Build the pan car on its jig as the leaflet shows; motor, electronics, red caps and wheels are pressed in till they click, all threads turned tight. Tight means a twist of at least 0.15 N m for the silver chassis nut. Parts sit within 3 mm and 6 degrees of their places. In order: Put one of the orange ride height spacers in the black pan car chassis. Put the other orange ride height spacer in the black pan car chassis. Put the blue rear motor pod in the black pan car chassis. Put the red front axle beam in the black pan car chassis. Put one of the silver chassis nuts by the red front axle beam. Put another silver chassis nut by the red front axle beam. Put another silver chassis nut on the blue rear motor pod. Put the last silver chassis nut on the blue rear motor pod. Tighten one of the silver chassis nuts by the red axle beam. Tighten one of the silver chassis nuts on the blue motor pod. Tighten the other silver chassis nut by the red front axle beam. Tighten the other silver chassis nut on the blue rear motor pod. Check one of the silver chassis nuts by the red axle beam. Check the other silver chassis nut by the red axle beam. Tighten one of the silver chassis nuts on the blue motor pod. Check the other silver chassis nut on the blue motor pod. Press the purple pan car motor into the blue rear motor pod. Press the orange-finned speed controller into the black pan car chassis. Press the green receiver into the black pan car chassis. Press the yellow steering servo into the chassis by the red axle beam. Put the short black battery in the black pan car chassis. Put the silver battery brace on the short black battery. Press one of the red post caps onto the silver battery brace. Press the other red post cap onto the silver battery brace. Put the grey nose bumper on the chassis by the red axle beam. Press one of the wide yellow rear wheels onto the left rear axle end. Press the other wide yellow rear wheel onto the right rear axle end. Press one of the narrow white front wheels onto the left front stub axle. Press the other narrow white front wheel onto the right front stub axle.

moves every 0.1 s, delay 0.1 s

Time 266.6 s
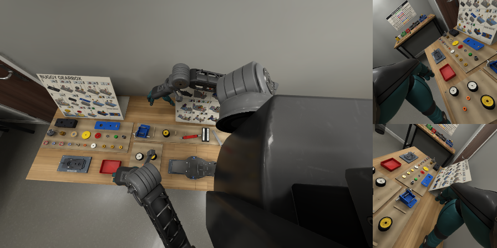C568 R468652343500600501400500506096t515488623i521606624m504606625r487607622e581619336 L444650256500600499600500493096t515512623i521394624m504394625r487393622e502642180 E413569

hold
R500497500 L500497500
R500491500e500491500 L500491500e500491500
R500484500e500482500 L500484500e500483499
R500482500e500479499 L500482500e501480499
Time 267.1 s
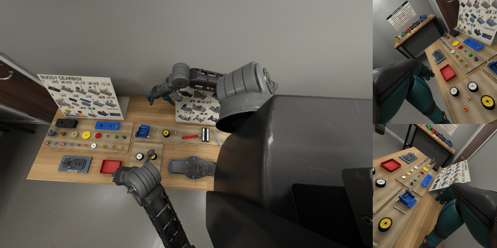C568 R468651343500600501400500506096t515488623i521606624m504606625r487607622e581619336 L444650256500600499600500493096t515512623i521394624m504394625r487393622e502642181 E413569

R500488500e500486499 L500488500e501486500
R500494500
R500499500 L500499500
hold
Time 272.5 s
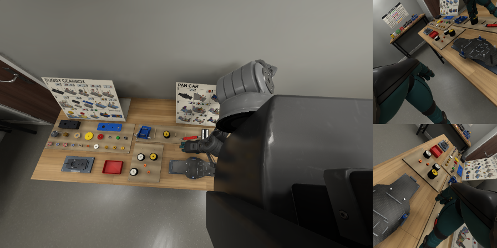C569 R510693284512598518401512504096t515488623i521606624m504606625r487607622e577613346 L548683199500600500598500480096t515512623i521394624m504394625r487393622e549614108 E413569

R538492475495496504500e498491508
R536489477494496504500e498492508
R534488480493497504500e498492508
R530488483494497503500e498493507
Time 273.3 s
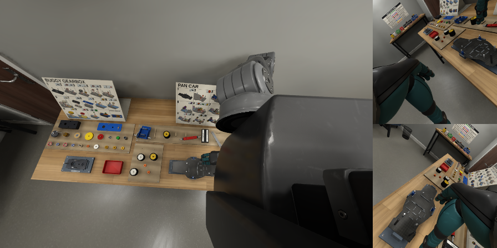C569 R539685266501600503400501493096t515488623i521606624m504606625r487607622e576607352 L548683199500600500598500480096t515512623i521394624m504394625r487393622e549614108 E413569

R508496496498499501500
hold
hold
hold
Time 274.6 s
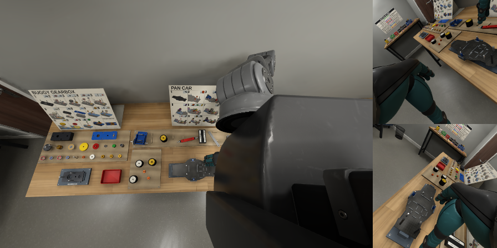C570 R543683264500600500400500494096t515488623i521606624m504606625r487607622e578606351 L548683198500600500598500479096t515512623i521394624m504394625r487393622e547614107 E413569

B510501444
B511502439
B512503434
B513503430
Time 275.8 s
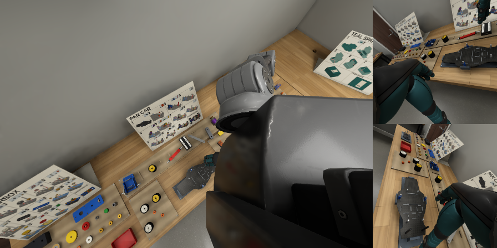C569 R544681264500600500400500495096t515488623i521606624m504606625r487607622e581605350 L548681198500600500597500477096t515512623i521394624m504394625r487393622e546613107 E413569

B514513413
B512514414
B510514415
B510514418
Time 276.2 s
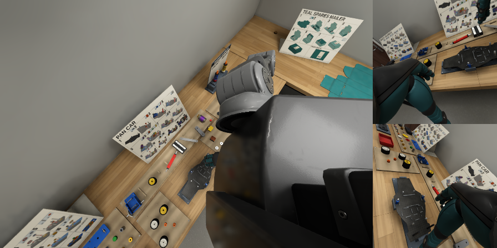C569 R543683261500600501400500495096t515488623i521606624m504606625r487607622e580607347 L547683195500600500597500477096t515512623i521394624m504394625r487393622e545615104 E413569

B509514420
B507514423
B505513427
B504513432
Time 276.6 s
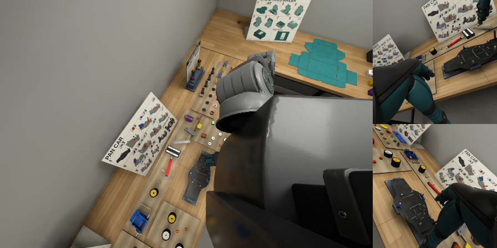C568 R545677270500600500400500494096t515488623i521606624m504606625r487607622e582601357 L550677204500600500598500478096t515512623i521394624m504394625r487393622e549608114 E413569

B504512436
B503510440
B502509446
B501508452
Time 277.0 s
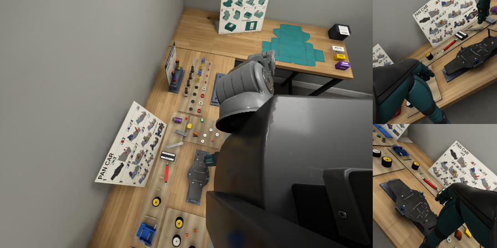C568 R544680271500600500400500494096t515488623i521606624m504606625r487607622e580604359 L549680206500600500598500478096t515512623i521394624m504394625r487393622e548612115 E413569

B501507458
B500506464
B500505471
B500504477
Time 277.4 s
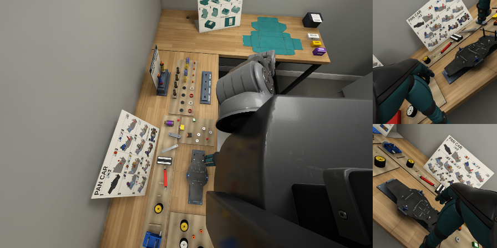C569 R540682266500600500400500492096t515488623i521606624m504606625r487607622e576605353 L546682201500600500598500481096t515512623i521394624m504394625r487393622e546613109 E413569

B500502484
B500501491
hold
hold
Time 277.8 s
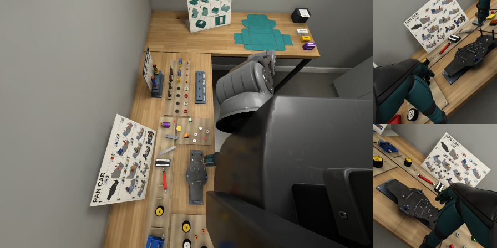C570 R547681263500600501400500493096t515488623i521606624m504606625r487607622e581605351 L552681198500600500598500480096t515512623i521394624m504394625r487393622e553612107 E413569

hold
hold
hold
E505500
E522500
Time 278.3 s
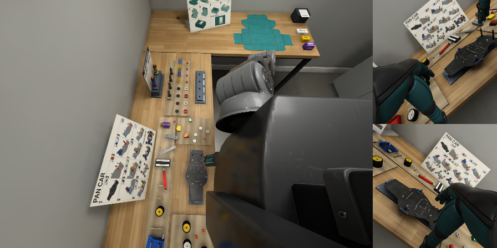C570 R547681263500600501400500492096t515488623i521606624m504606625r487607622e581605351 L552681198500600500598500480096t515512623i521394624m504394625r487393622e553612107 E413569

E549500
E582500
E612500
E637500
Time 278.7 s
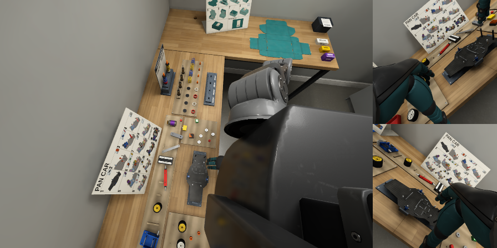C569 R544682262500600501400500503096t515488623i521606624m504606625r487607622e587605345 L542682196500600500595500469096t515512623i521394624m504394625r487393622e533613106 E423569

E654499
E662499
E661499
E651500
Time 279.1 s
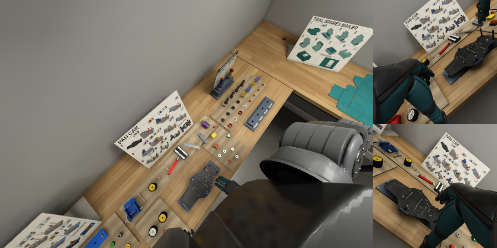C569 R553681233500600501418500557096t515488623i521606624m504606625r487607622e635605279 L516681178500600500564500423096t515512623i521394624m504394625r487393622e460613107 E458569

E633500
E607500
E574500
hold
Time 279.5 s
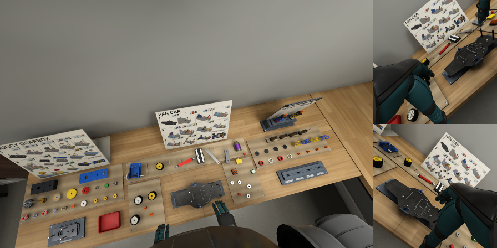C568 R543681207500600500465500594096t515488623i521606624m504606625r487607622e637604198 L482681183500600500508500400096t515512623i521394624m504394625r487393622e394612157 E489569

hold
hold
hold
hold
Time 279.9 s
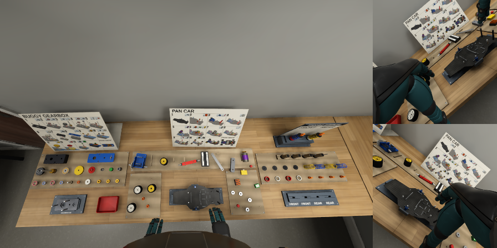C569 R532683197500600500486500599096t515488623i521606624m504606625r487607622e622606167 L467683187500600500486500401096t515512623i521394624m504394625r487393622e376614181 E500569

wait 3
Li499500500m500513500r500505501
Li496500500m500539491r500528499
Li495500500m501556468r501560477
Li496500500m502545454r502557452
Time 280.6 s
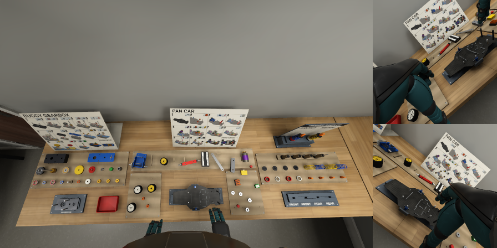C569 R532683196500600500487500599096t515488623i521606624m504606625r487607622e621606167 L467683187500600500486500401094t515512623i520394624m504412624r487404623e376614181 E500569

Lm502521461r506531448
Lr502507469
Lr500500490
Lr500500497
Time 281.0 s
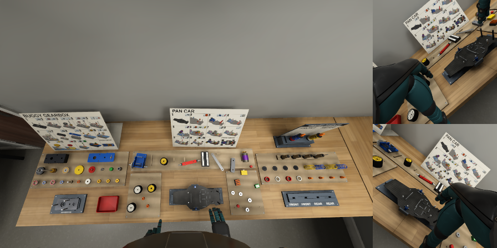C569 R532683196500600500487500599096t515488623i521606624m504606625r487607622e621606167 L467683187500600500486500401071t515512623i516395624m506456575r490460568e376614181 E500569

R505501502500497500500 L498503502t500491501i499514501
R518505507500491500500 L491511508500501500500t500488501i499517501
R533509514500484500500 L484520516500502500500t500486501i500514501
R545513520501477500500 L478528524500503500500t500488500i500513500
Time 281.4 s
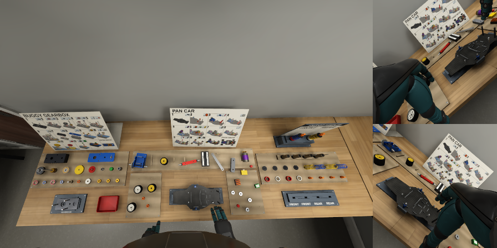C569 R537684198501600500478500598096t515488623i521606624m504606625r487607622e625604171 L464686189500600500485500401054t515502624i515410625m506457575r490460566e375613183 E500569

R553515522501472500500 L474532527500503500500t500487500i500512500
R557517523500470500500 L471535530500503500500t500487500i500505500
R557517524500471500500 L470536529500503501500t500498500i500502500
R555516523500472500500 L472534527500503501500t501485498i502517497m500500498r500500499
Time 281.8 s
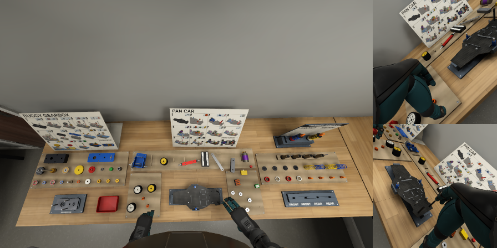C569 R557690207501600500446500584096t515488623i521606624m504606625r487607622e640585195 L455698199500600500481500402034t515488624i515421625m506457575r490460566e370609191 E500569

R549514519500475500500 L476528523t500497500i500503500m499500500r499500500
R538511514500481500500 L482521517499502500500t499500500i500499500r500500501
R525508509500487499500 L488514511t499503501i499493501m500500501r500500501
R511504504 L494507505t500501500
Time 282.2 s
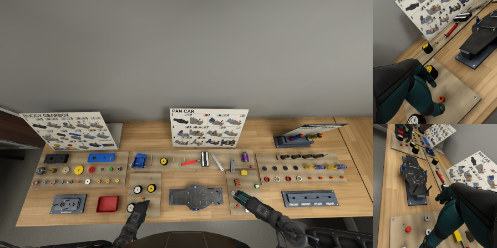C569 R580697215501600500419501559096t515488623i521606624m504606625r487607622e644572207 L445713208499600499477499403027t515483624i516425625m506457574r490460566e368609194 E500569

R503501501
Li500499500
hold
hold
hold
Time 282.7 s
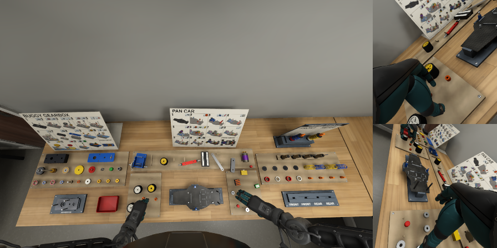C569 R581696216502600500417502556096t515488623i521606624m504606625r487607622e643569209 L443712210499600499477499403028t515483624i515423625m506457574r490460566e367607197 E500569

L508500505501504500500
L515500511501509500500
L521500516500513500500
L521500517500514500500
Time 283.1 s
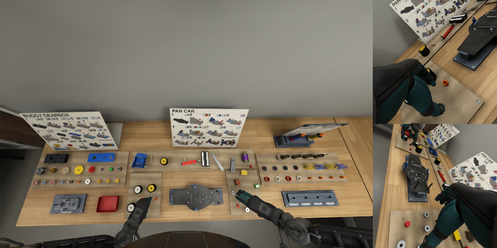C569 R581696216502600500418502557096t515488623i521606624m504606625r487607622e643569209 L446712212499600500471500404028t515483624i515423625m506457574r490460566e368608197 E500569

L518500514500512499500
L514500510500509499500e502505510
L508499506
hold
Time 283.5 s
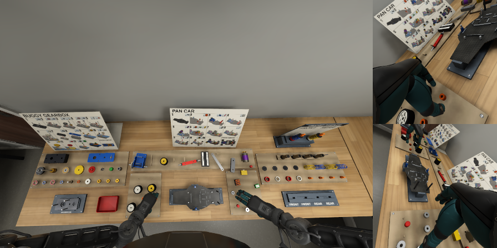C569 R581696216502600500418502557096t515488623i521606624m504606625r487607622e643569209 L454712218500600500454500411028t515483624i515423625m506457574r490460566e369611201 E500569

L500500499500500500500
hold
L499502500500501500500t500495500i500504500
L499508500500502500500
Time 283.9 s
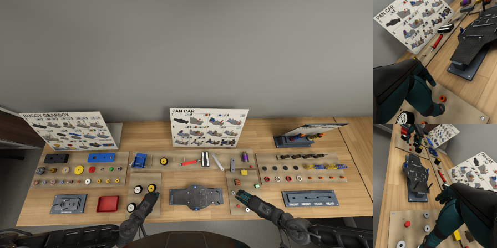C569 R581696216502600500418502557096t515488623i521606624m504606625r487607622e643569209 L455712218500600500454500411028t515483624i515423625m506457574r490460566e369611202 E500569

L498515501500504501500i500505500
L499518501t500496500i500504500
L500515500i500504500
L500509499t500496500i500504500
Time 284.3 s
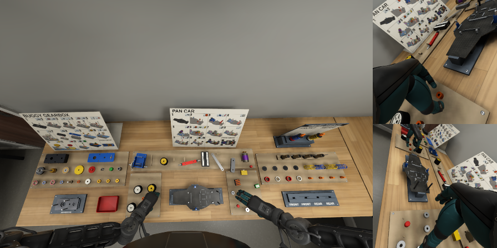C569 R581696216502600500418502557096t515488623i521606624m504606625r487607622e643569209 L454718218499600500450499413019t515477624i515429625m506457574r490460566e370613202 E500569

L500503500t500496500i500504500
Lt500496500i500504500
Lt500496500i500505500
Lt500496500i500505500
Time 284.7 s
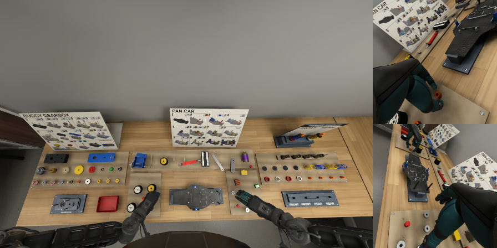C569 R581696216502600500418502557096t515488623i521606624m504606625r487607622e643569209 L454719219499600500450500413015t515474624i515431625m506457574r490460566e371614202 E500569

Lt500496500i500506500
Lt500496500i500507500
Lt500496500i501507499
Lt500496500i501509499
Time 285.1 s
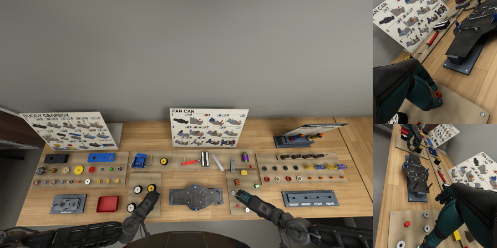C569 R581696216502600500418501557096t515488623i521606624m504606625r487607622e643569209 L455719219499600500450500413008t515469624i515435626m506457574r490460566e371614202 E500569

Lt500496500i501508499
Lt500496500
Lt500498499i501504499
Lt500494498i501508497m500500498r500500498
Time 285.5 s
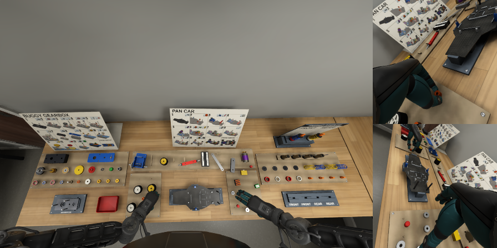C569 R581696216502600500418501557096t515488623i521606624m504606625r487607622e643569209 L455719219499600500451500413003t515466625i515439626m506457574r490460566e371614202 E500569

Lt501491497i502512496m500500497r500500497
Lm500500497r500500497
Lt501490497m500500497r500500497
Lm500500497r500500497
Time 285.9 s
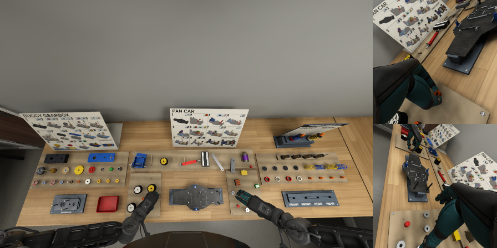C569 R581696216502600500418501557096t515488623i521606624m504606625r487607622e643569209 L454719219499600500451500413002t515466624i516441626m506456571r490460563e371614202 E500569

Lm500500497r500500497
L500500498500501500500
L504490498m500500497r500499497
L512480498500503500500
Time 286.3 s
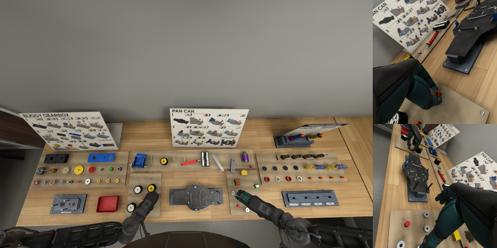C569 R581696216502600500418502557096t515488623i521606624m504606625r487607622e643569209 L454719219499600500450500413002t516465624i516441626m506456568r490460560e371614202 E500569

L529477499500507500500m500500497r500499498
L545481499500510500500
L557486498499512500500m500500497r500499498e523529507
L560490498499513500500e529533510
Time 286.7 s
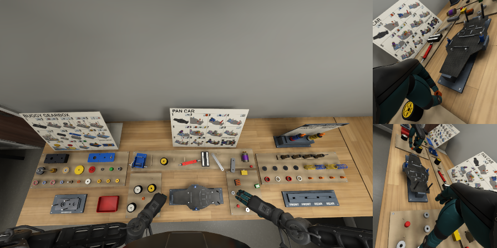C569 R581696216502600500418502557096t515488623i521606624m504606625r487607622e643569209 L469710218499600500441500419002t515466624i516441626m507456565r490459557e373617202 E500569

L560492498500514500500e534534511
L560493497500514500500e537533511
L560493498500513500500e541532513
L561492498500513500500e544530514
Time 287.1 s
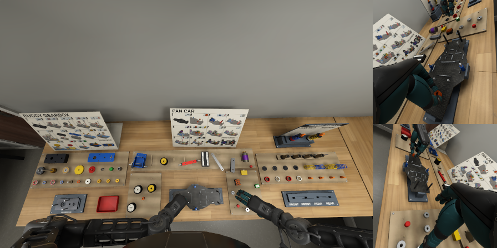C569 R582698215502600500417502556096t515488623i521606624m504606625r487607622e644571208 L492709215499600500428499431002t515466624i516441626m507456563r490458556e388633205 E500569

L560492498500513500500e546526516
L559493498499514500500
L556493498499513499500
L552493498500511499500
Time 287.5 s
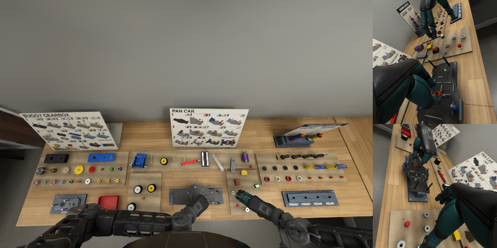C569 R582698215502600500417502556096t515488623i521606624m504606625r487607622e644571208 L517706215499600500416499446002t515466624i516441626m507456563r490458556e407644211 E500569

L541495498500509500500
L529496499500507500500e526505511
L514498500e513502508
hold
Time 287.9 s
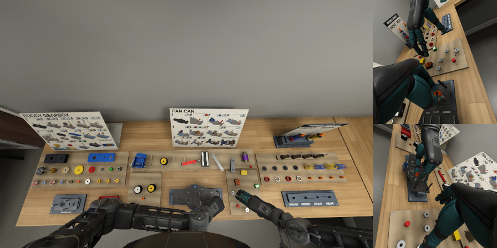C569 R582698215502600500417502556096t515488623i521606624m504606625r487607622e644571208 L536704214499600501409499459002t515466624i516441626m507456563r490458556e423648216 E500569

hold
hold
L499506501
L498512502501500499500
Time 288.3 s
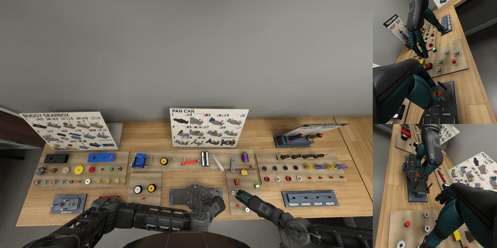C569 R581696216502600500418502557096t515488623i521606624m504606625r487607622e643569209 L535702215499600500409500459002t515466624i516441626m507456563r490458556e423647218 E500569

L498510502
hold
L500504500
L500507500
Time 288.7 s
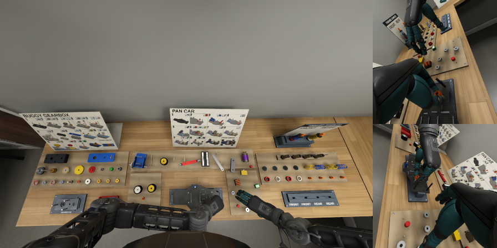C569 R581696216502600500418502557096t515488623i521606624m504606625r487607622e643569209 L535706216500600501409501459002t515466624i516441626m507456563r490458556e423647217 E500569

hold
hold
L500500500
hold
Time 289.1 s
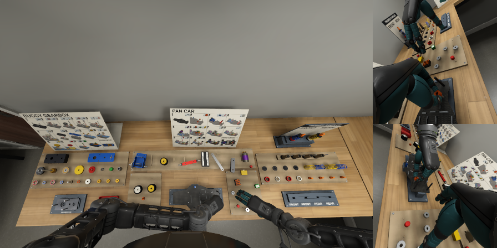C569 R581696216502600500418502557096t515488623i521606624m504606625r487607622e643569209 L534707215500600501409501459002t516466624i516441626m507456563r490458556e423647217 E500569

L500501500
L500506500
L500510500
L500512500
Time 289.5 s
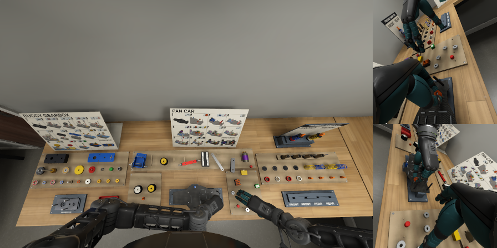C569 R581696216502600500418502557096t515488623i521606624m504606625r487607622e643569209 L534709215500600501409501459002t515466624i516441626m507456563r490458556e423647217 E500569

L500511500
hold
L500502500
hold
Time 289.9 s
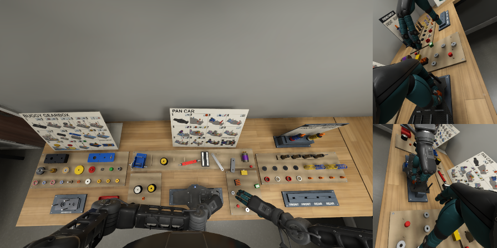C569 R581696216502600500418502557096t515488623i521606624m504606625r487607622e643569209 L535712215500600501409501459002t515466624i516441626m507456563r490458556e424647216 E500569

hold
Lt501495499i501505499m500499500
Lt500501500i500501500m500501500
Lt500502500i500498500m500501500
Lt500504500i500496500m500501500
Lt500506500i499493500m500500502r500501503
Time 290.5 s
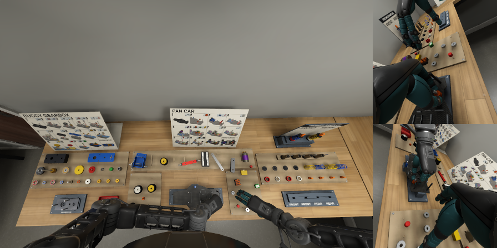C569 R581696216502600500418502557096t515488623i521606624m504606625r487607622e643569209 L535712215500600501409501459004t516467624i516440626m507457563r490458556e424647216 E500569

Lt500506500i499493500m500501504r500501505
Lt500506500i499494499m500500508r500501506
Lt499504500r500501506
L500498500t499503500i499500500m500500504r500501505
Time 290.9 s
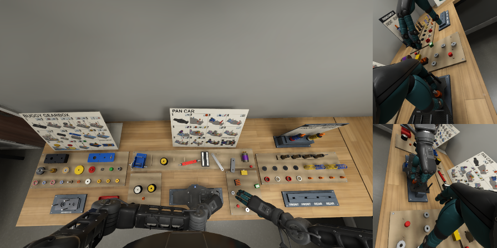C569 R581696216502600500418502557096t515488623i521606624m504606625r487607622e643569209 L535712215500600501409501459014t516473624i515432625m507457569r490459561e424647216 E500569

L500493499i500502500m500500502
L500487500t500499500m500500502
L500483500t500498500i500502500r500500501
L500481500m499499502e497499505
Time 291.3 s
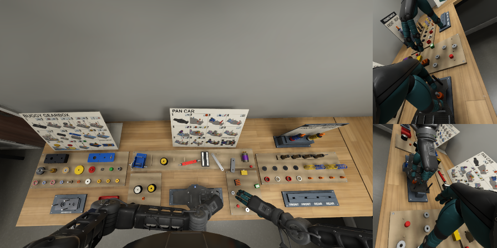C569 R581696216502600500418501557096t515488623i521606624m504606625r487607622e643569209 L535709215500600501409501459015t515475624i515433625m507457573r490460565e423647216 E500569

L500479500
L500482500t500499500
hold
L500498500
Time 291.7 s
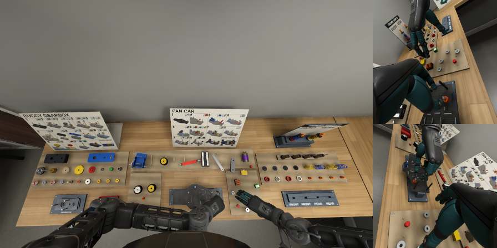C569 R581696216502600500418501557096t515488623i521606624m504606625r487607622e643569209 L534701215500600501409501459013t515473624i515433625m506457574r490460566e422646218 E500569

hold
hold
L486501500500499500500t500510500i500490500
L471502501500497500500
L454503501500496500500
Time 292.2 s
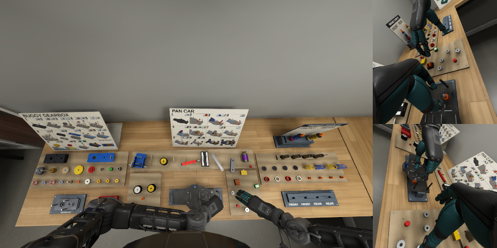C569 R581696216502600500418502557096t515488623i521606624m504606625r487607622e643569209 L531701215500600501409501458020t515478624i515428625m506456574r490460566e420646217 E500569

L447504502500495500500e450483495
L441505502500495500500e446477495
L439504502500495500500t500501500e446472493
L438504501499494500500e448467491
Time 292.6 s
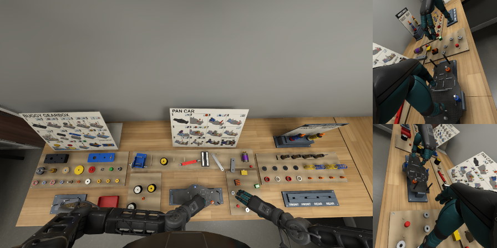C569 R581696216502600500418501557096t515488623i521606624m504606625r487607622e643569209 L508702216500600501412501452028t515483624i515423625m506456574r490460566e400639215 E500569

L439504502499494500500e452464491
L439505502500494501500e455461490
L438505502500495501500
L439504502500495500500
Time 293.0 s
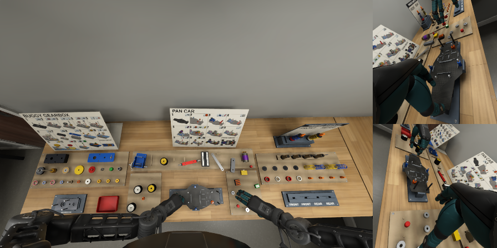C569 R581696216502600500418501557096t515488623i521606624m504606625r487607622e643569209 L482704217500600500417500444028t515483624i515423625m506456574r490460566e380624211 E500569

L439504502500494500500
L439505502500494500500
L439505502500495500500
L442507502499495501500
